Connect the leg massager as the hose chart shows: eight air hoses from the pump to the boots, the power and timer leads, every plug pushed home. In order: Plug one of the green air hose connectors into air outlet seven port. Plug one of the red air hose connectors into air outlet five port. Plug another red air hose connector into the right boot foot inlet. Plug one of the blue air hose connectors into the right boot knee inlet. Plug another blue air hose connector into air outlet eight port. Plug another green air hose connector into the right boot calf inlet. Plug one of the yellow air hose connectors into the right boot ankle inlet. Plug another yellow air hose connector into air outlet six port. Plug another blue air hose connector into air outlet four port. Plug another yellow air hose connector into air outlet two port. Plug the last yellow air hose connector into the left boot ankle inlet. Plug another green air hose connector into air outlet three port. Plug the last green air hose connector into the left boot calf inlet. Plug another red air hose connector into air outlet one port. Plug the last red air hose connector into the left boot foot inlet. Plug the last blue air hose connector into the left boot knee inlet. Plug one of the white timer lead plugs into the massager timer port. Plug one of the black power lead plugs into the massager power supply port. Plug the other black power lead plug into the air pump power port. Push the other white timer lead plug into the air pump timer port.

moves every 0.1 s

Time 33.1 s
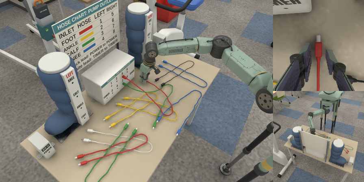C550 R520723469490599508564500577027e616653460

hold
hold
R500500500499500500479
hold
hold
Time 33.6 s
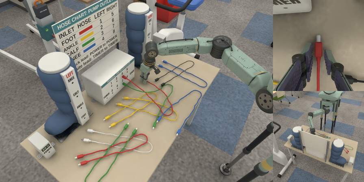C550 R520723469490599507564500577018e616653460

hold
hold
hold
hold
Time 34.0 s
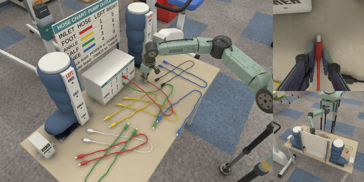C550 R520723469490599507564500577013e616653460

hold
R500498500
R500494500
R500484500
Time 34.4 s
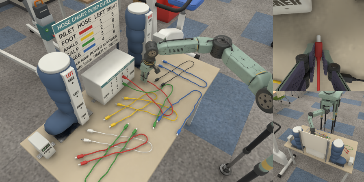C550 R520721469490599508564500577013e616653460

R501469501
R504457505501499501500e505476501
R508449513502499501500
R515455524502499503500
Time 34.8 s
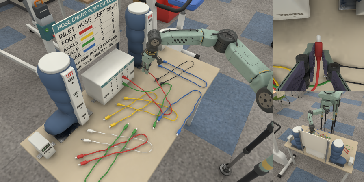C550 R523703472489599509563500578013e619644460

R523468536503498504500
R529484544504497505500e538494511
R530499546504497506500e539501511
R526512543504497505500e532509509
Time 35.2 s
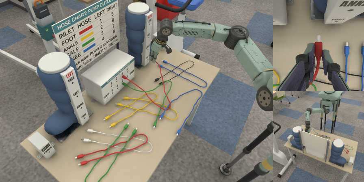C550 R535698490480597514560501580013e634641465

R517523535503498504500e521515506
R506529525502499503500e508517504
R498531516e499516501
R495527509e495515500
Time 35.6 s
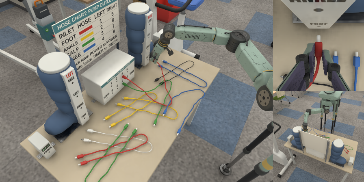C550 R537710500477596516559501581013e638648466

R495518504501500500500
R497506502
hold
hold
hold
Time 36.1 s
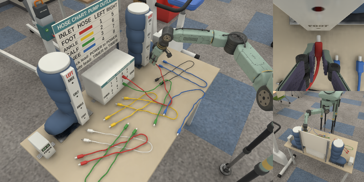C550 R536713501477596516559500581013e637651466

R500500500500499500500
R499500501
R496501503
R493500504
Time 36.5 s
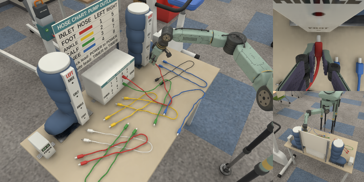C550 R535713501477596516558500581013e636652466

R491500506501500500500
R490500506
R491500506
R491499506
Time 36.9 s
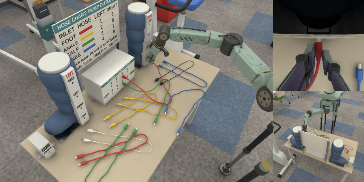C550 R532713503478596516558500581013e631652465

R493499505
R494500505
R494500504
hold
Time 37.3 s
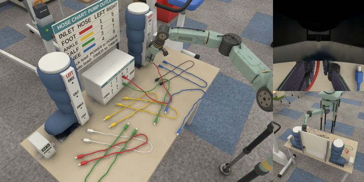C550 R531713504478596516558500581013e629653465

R498499501
R500499500
R501499499
R502499498
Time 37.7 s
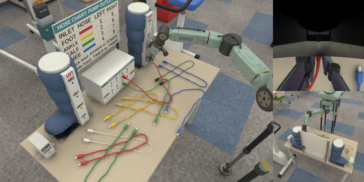C550 R531714504477596517558500581013e630653465

hold
hold
R502499499499499500514
hold
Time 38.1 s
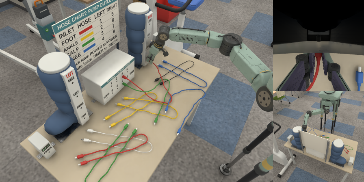C550 R531713504476596516558500582014e631653465

R502499498500500500500
hold
hold
hold
hold
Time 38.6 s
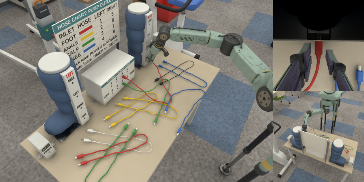C550 R531713504476596517558500582027e632653465

R502497499
R504491497e504491501
R509477493500499500500e510484502
R514465486500498500500e519479502
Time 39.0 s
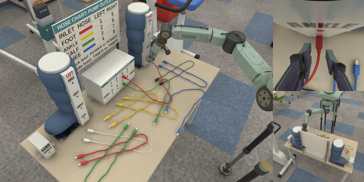C550 R534707502476596517557500582027e634649465

R519460476500495500500e527477502
R521462465499490499500
R520473454499484499500
R519485445499479499500
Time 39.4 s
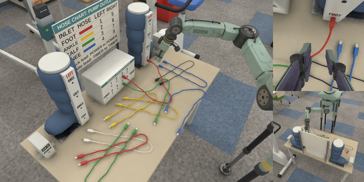C550 R542693485474596513542499591027e646641466

R517495440499475499500e524498501
R516499438499474499500e520498500
R515501438499474499500e514501500
R515501438499474499500e512506501
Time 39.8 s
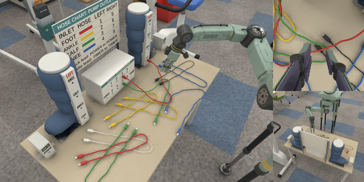C550 R549693460472596503507499600027e655641466

R515501437499473499500e507506501
R515501436499473499500e503505501
R515501437499473499500e499505501
R515501436499473499500e494504501
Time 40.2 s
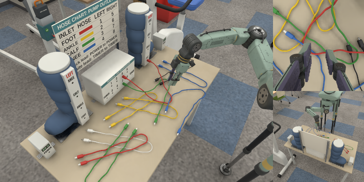C550 R555693433474596493468499595027e657642467

R514501437499474499500e488504501
R514500436499473499500e483503501
R515500437499473499500e477504500
R515501437499473499500e472502499
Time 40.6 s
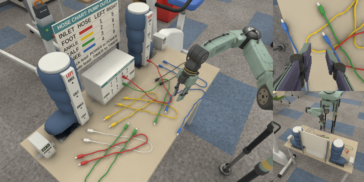C550 R561693407480597484435499576027e650643467

R513502440500475499500
R512504443500476500500
R510511455499481500500
R508520468499487500500
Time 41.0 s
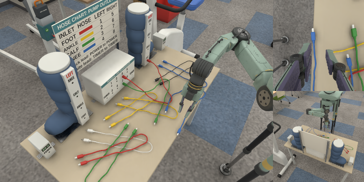C550 R566697385486597479415499553027e636644465

R504528482499492500500e487511498
R502530492
R501523498
R500512500500500500500
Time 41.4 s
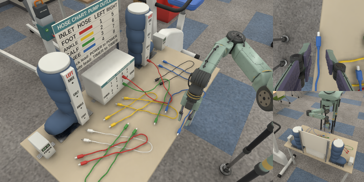C550 R567707382487597477413500549027e633649465

R500505500
hold
hold
hold
R498502497
